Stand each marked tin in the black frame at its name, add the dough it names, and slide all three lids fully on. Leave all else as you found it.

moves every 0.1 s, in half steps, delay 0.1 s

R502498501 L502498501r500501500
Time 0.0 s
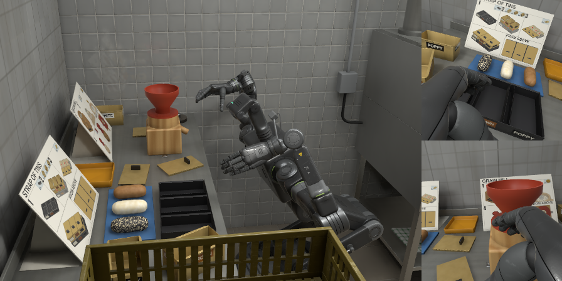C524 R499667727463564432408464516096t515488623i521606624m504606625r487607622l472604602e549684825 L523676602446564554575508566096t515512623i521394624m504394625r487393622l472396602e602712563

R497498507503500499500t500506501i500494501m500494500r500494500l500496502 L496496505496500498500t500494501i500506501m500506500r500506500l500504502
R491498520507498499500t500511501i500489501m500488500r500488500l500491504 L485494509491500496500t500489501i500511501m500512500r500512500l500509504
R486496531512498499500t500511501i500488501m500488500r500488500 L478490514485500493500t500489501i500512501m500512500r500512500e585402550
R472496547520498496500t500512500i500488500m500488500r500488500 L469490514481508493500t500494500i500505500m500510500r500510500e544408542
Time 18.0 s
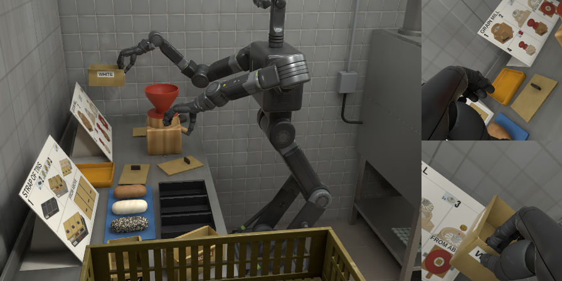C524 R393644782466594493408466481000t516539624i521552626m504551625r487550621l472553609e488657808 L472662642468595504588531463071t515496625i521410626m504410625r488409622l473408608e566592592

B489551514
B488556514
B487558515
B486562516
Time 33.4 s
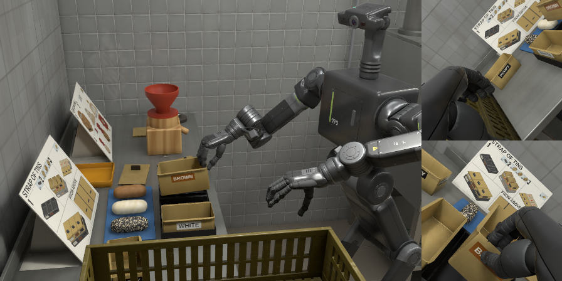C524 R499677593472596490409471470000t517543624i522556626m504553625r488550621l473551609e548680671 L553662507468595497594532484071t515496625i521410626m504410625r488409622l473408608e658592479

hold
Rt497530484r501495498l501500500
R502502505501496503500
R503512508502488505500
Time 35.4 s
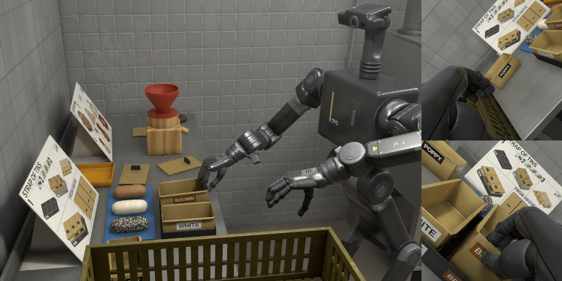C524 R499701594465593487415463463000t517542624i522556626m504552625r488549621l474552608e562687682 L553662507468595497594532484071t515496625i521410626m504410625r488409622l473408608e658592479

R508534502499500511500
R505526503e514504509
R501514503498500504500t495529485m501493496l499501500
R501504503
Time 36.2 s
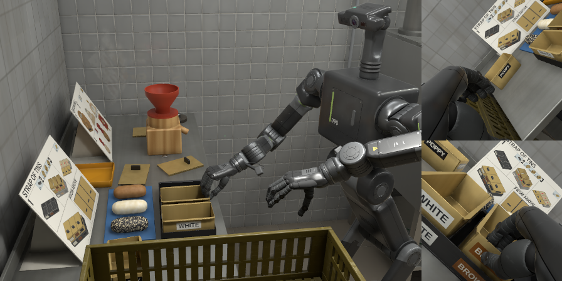C524 R500707594461591487416459464000t516542624i522556626m503552625r488550621l473554609e565688683 L553662507468595497594532485071t515496625i521410626m504410625r488409622l473408608e658592479

Ri500501500m500501500r500501500l500501500 L508470493482486509500
R502496501t500499500i500502500m500502500r500502500l500502500 L510454487479492508500
R502484501t499499500i500502500m500502500r500503500l500503500 L511432481479494503500
R501468503t499498500i500502500m500503500r500503500l500503500 L513418477485494500500
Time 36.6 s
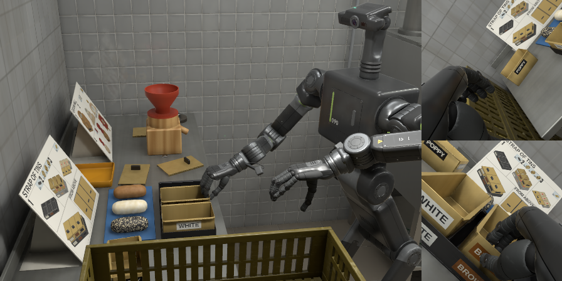C524 R500707594461591487417459463002t517539624i522558626m504554625r488551621l473555609e565688683 L555655505463591482593535488071t515496625i521410626m504410625r488409622l473408608e662596478

R498448504t499491500i500508499m500509500r500511500l500508500 L512418475498500504500
R499436502502498501500t499486500i499512499m500513500r500516500l500510501 L511426476509504509500
R500426500504498502500i499509500m500512500l500509501 L508442482514506509500
R500424500506496501500r500509500l500510500 L506460487514504504500
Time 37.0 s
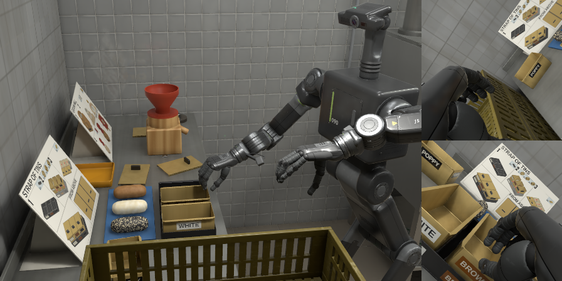C524 R500696594460591487417458462021t516529624i521567625m504565625r487564621l473564609e562687683 L557639499459590482591539488071t515496625i521410626m504410625r488409622l473408608e671588483

R499434502e465478490 L501478494508502502500
R498452504e472482494
R499476502500500500500
hold
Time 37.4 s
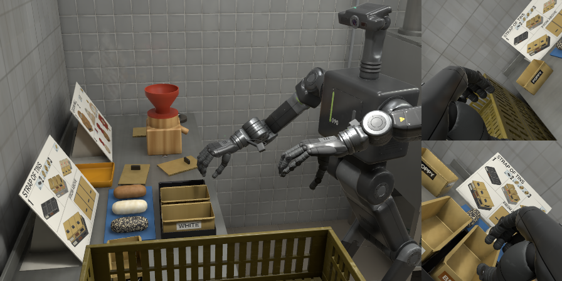C524 R500684594460591488418459460029t516525624i521570626m504569625r487570621l473572609e556683680 L557635498458590487591541489071t515496625i521410626m504410625r488409622l473408608e674582488

hold
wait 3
L498498504
R497502501
L498498504
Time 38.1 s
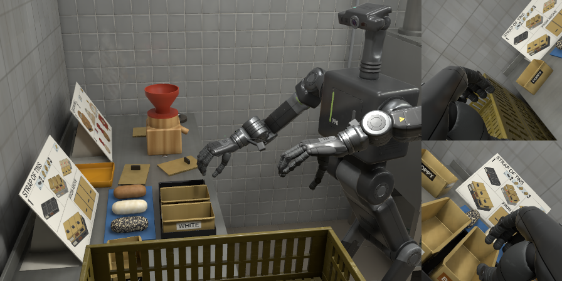C524 R500684594460591488418459460030t516525624i521570626m504569625r487570621l473572609e555683680 L557635498458590487591541489071t515496625i521410626m504410625r488409622l473408608e674582488

R499500502
hold
hold
B503500502
B512501509
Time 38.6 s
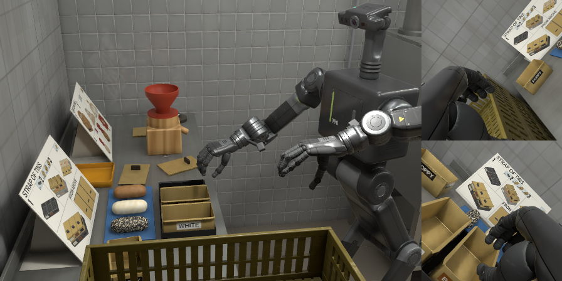C524 R500684594460591488418459460030t516525624i521570626m504569625r487570621l473572609e555683680 L557635498458590487591541489071t515496625i521410626m504410625r488409622l473408608e673582487

B525502519
B537502529
B547503536
B555504541
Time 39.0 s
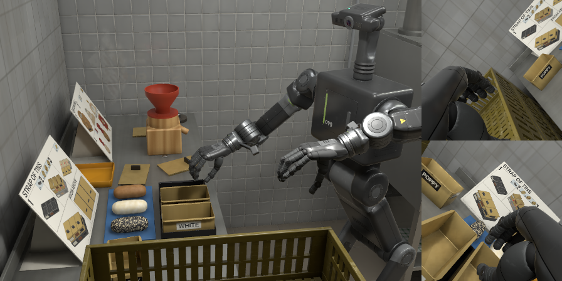C524 R492684581461591486421458455030t516525624i521570626m504569625r487570621l473572609e544683672 L555635489459590484591541494071t515496625i521410626m504410625r488409622l473408608e671582485

B559505544
B559505544
B555505542
B548504537
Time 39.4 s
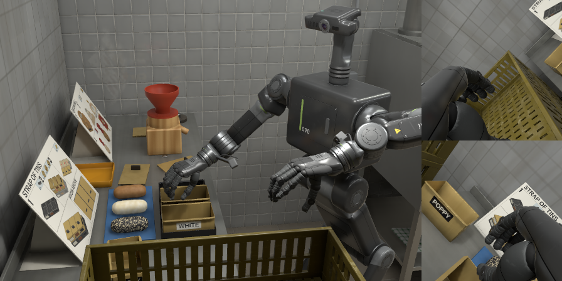C524 R474684552463591481427459446030t516525624i521570626m504569625r487570621l473572609e516683650 L547635469461590480591540506071t515496625i521410626m504410625r488409622l473408608e665582480

B539503530
B527502520
B513501510
hold
